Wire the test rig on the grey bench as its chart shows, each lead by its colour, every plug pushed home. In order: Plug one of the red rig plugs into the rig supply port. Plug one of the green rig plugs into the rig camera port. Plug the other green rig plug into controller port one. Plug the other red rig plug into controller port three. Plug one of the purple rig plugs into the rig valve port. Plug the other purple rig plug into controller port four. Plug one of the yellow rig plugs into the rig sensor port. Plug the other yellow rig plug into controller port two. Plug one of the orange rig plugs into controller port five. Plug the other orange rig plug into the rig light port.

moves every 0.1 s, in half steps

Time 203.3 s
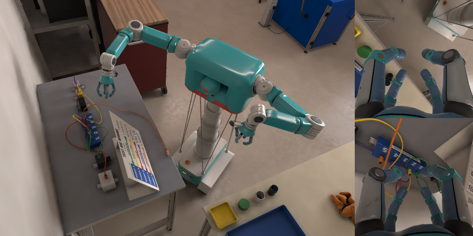C552 R417797522488590459532465412038t500474623i526500624m500526623r474500623e453745611 L604787446488599501438492578039t500526623i526500623m500474623r474500623e680753445

R534504456498520486500
R539506454499524484500e490518465
R543504450499526482500e490522460
R549506448500528480500e490524456
R553504443500532480500e492518450
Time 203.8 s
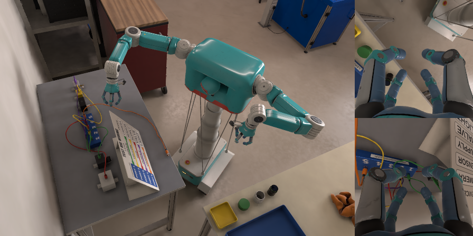C552 R429799508493592461504462408038t500474623i526500624m500526623r474500623e450750601 L604787446488599501438492578039t500526623i526500623m500474623r474500623e680753445

R557504443499534479500e494520451
R562504443499536478500e496522447
R566502443499540478500e498528448
R571502442499542478500e500526443
R573502443500542476500e503528442
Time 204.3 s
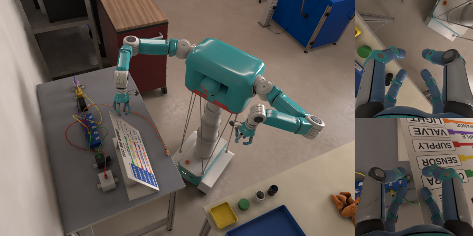C552 R446801493499593463464465414038t500474623i526500624m500526623r474500623e450756587 L604787446488599501438492578039t500526623i526500623m500474623r474500623e680753445

R574498444500544476500e505526441
R576498449500546476500e510528441
R580494451500546476500e512526441
R578494455503548475500e514528445
R579494457503548475500e518532442
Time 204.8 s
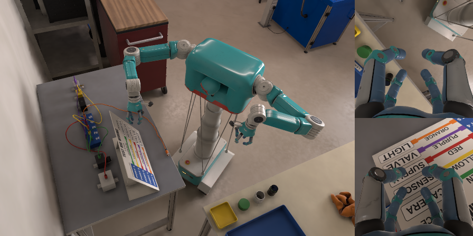C552 R467800479505593464425480437038t500474623i526500624m500526623r474500623e452763571 L604787446488599501438492578039t500526623i526500623m500474623r474500623e680754445

R578492459500548476500e520532448
R576492465502548477500e522528448
R573490470503546475500e524524449
R572488474503544475500e526530455
R568488477502544477500e526526459
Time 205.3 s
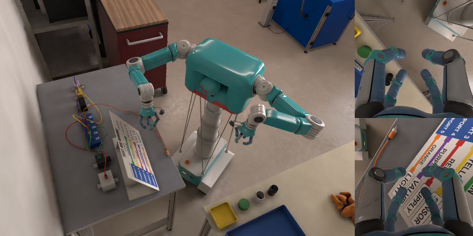C552 R487799470511592463403501474038t500474623i526500624m500526623r474500623e458771557 L604787446488599501438492578039t500526623i526500623m500474623r474500623e680753445

R565490479504542478500e527526462
R559488481503540479500e526522463
R555488486503536479500e523518469
R550486488502534481500e525518470
R546488491503530484500e523516473
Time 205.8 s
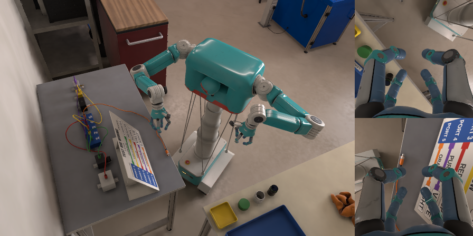C552 R501796466515591462402520509038t500474623i526500624m500526623r474500623e465776548 L604787446488599501438492578039t500526623i526500623m500474623r474500623e680753445

R541490493504526486500e521514479
R533490495504522486500e517512482
R526492497503520488500e512508488
R521494497502516492500e511508490
R516492499501510494500e508504493
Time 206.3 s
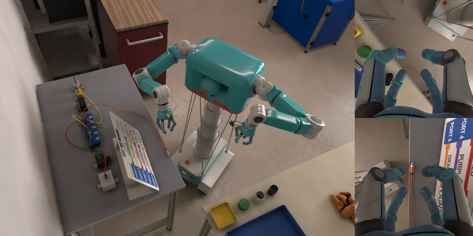C552 R509794464517591462408529527038t500474623i526500624m500526623r474500623e470779543 L604787446488599501438492578039t500526623i526500623m500474623r474500623e680753445

R511496501e507508494
R504496502501502498500e503504499
R502498501
hold
hold
R501522503494500499500
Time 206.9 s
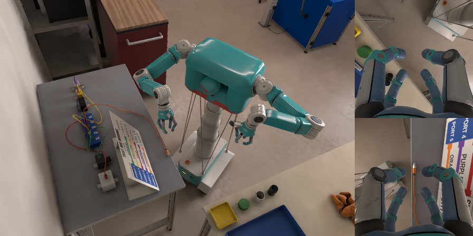C552 R510794464518591462409530528038t500474623i526500624m500526623r474500623e470779542 L604787446488599501438492578039t500526623i526500623m500474623r474500623e680753445

R500552504486500496500
R499582506482500492500
R497600505478500490500
R499610506476500489500
R501606507476498489500
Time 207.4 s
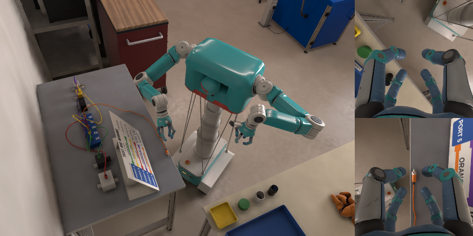C552 R509817464524581447412541523038t500474623i526500624m500526623r474500623e469799555 L604787446488599501438492578039t500526623i526500623m500474623r474500623e680753445

R501586507482498492500
R500560504486500496500e506542540
R501530503
R501508503
R499498502498500499500
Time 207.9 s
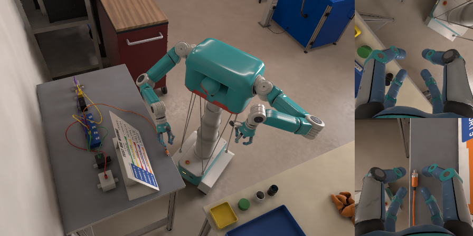C552 R509831465528575439413547518038t500474623i526500624m500526623r474500623e471809564 L604787446488599501438492578039t500526623i526500623m500474623r474500623e680753445

hold
hold
hold
hold
R503516493502504501500
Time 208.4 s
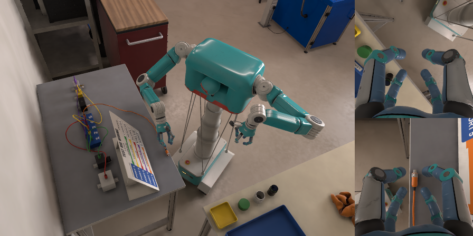C552 R509831465528574439414547518038t500474623i526500624m500526623r474500623e471809564 L604787446488599501438492578039t500526623i526500623m500474623r474500623e680753445

R506538487502506501500
R507556485501506498500
R506560487500506500500
R505548494500504500500
R503530499500502500500
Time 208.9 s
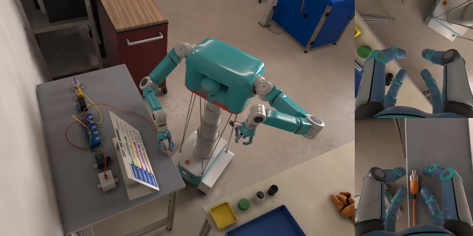C552 R510845461525575438415547522038t500474623i526500624m500526623r474500623e476815563 L604787446488599501438492578039t500526623i526500623m500474623r474500623e680753445

R501514503
hold
hold
R500496500
R500498500t500504500i495500500m500496500r505500500
R500502500500498500500i494500500m500495500
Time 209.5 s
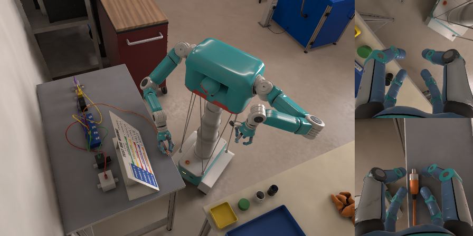C552 R510846461525575438415547522034t500476623i524500624m500524623r476500623e477816564 L604787446488599501438492578039t500526623i526500623m500474623r474500623e680753445

R497506501498496499500t500505500i494500500m500495500r506500500
R497506501497496501500t500505500i494500500m500495500r506500500
R499506502t500505500i494500500m500495500r506500500
Rt500505500i494500499m500495500r506500499
R502502501t500505500i494500499m500499500r501500499
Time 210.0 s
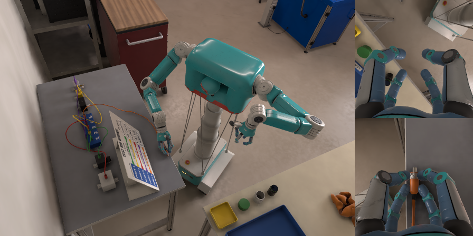C552 R510848461526574438414547520021t500484623i515500623m500518624r483500624e477816564 L604787446488599501438492578039t500526623i526500623m500474623r474500623e680753445

Rt500505500i494500499m500501499
R502502501t500505500i495500500m500501500
Rt500505500i495500500
Rt500505500i495500500
Rt500505500i495500500r499500500
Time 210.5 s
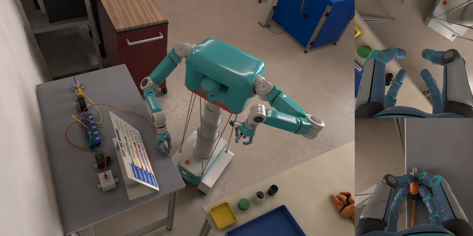C552 R510848461526574438414547520014t500491623i509500623m500519623r482500623e477816564 L604787446488599501438492578039t500526623i526500623m500474623r474500623e680753445

Rt500505500i495500500
Rt500505500i499500500
Rt500507496i489500494m500490496r510500496
Rt500506496i490500494m500491496r509500497
Rt500507496i488500494m500490496r510500497
Rt500507496i487500493m500489496r510500496
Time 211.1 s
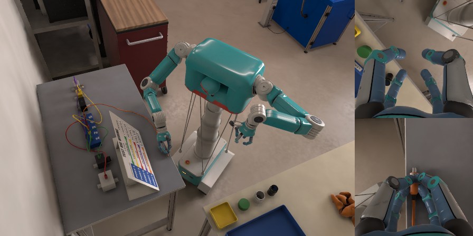C552 R510848461526574438414547520010t500494623i507500624m500517623r483500623e477816564 L604787446488599501438492578039t500526623i526500623m500474623r474500623e680753445

R499500502t500508495i486500492m500488495r511500495
R499494502t500509494i485500491m500487494r512500494
R500484500t500509495i484500491m500486494r514500494
R500472500t500510495i483500490m500485493r515500493
R502466501t500511494i482500489m500484492r516500492e488482492
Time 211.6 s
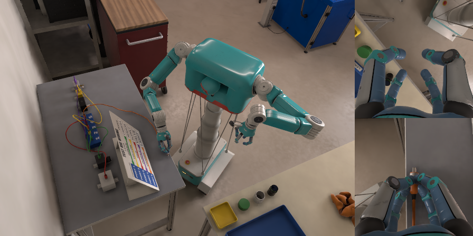C552 R510846461526574438414547520008t500495623i506500623m500516623r484500623e477816564 L604787446488599501438492578039t500526623i526500623m500474623r474500623e680753445

R502470501t500511493i481500488m500483491r517500491e489484495
R500478500t500512492i480500487m500481490r518500490
R499486502t500513492i479500486m500480489r519500490
Rt500513491i478500484m500479488r520500488
Rt500514491i477500484m500478488r521500488
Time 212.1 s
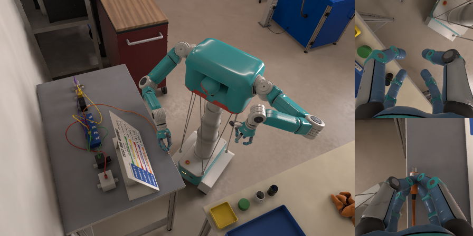C552 R510841461526574438414547520007t500496622i506500623m500516623r485500623e475813563 L604787446488599501438492578039t500526623i526500623m500474623r474500623e680753445

Rt500515490i476500482m500477486r522500487
R500496504i475500482m500476486r523500486
R493484521504496500500t500516489i474500480m500475484r524500485
R483470541508492502500t500516488i473500479m500474483r525500484
R472456564511486505500t500517488i472500478r526500483
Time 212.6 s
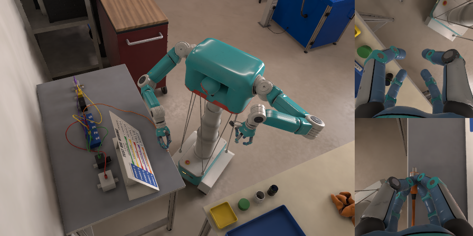C552 R508839466528576441413546519005t500497622i506500623m500516623r485500622e472811566 L604787446488599501438492578039t500526623i526500623m500474623r474500623e680753445

R464452582515482507500t500517487i471500476m500473481r527500481
R460454592516482508500t500518487i470500475m500472480r528500481
R460460596515482509500i469500474m500471480r529500480
R461470599514482509500t500519486i468500473m500470479r530500479
R460478601514482509500t500519485i467500471m500469477r530500477
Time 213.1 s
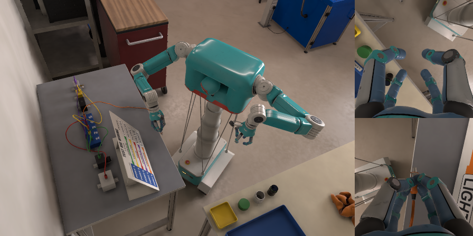C552 R498828490529585456408537510004t500498621i506500623m500515622r486500622e460801581 L604787446488599501438492578039t500526623i526500623m500474623r474500623e680753445

R457484601515480509500t500520484i466500470m500468476r531500476
R457486601515480509500i465500468m500467475r532500475
R457488601514482509500t500521483i465500467m500467474r533500474
R456488601513482510500t500521482i464500466m500466473r534500473
R447488595512482512500t500522482i463500465m500465472r534500472
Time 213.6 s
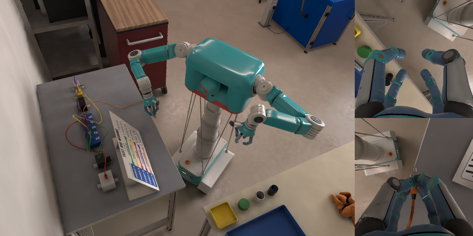C552 R486826517527592472404528498004t500498621i506500623m500515622r486500622e454790602 L604787446488599501438492578039t500526623i526500623m500474623r474500623e680753445

R436488585514480513500t500523481i463500464m500464471r535500471
R421488571514480513500t500522482i464500465m500465472r534500472
R409490555514480513500t500518487i468500473m500470479r529500479
R402492536511480514500
R393490521511480514500t500518486
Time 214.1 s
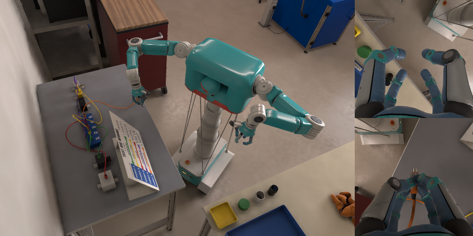C552 R464824535519597487403517483003t500498621i506500623m500515622r486500622e453778614 L604787446488599501438492578039t500526623i526500623m500474623r474500623e680753445

R390492513510482516500
R390492509508482515500
R393492508508482515500t500520483i465500467m500467474r533500474
R393492508508482515500t500523480i462500462m500464470r535500470
R391492507508482517500t500525477i460500457m500461465r538500465
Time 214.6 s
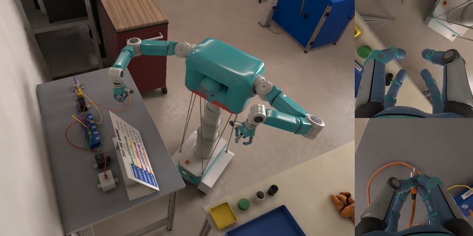C552 R434822537508600497406507467003t500499621i506500623m500515622r486500622e451775608 L604787446488599501438492578039t500526623i526500623m500474623r474500623e680753445

R393492508508482517500
R393486508507482519500
R395480508507480523500
R396472509509480528500
R401466509509482533500
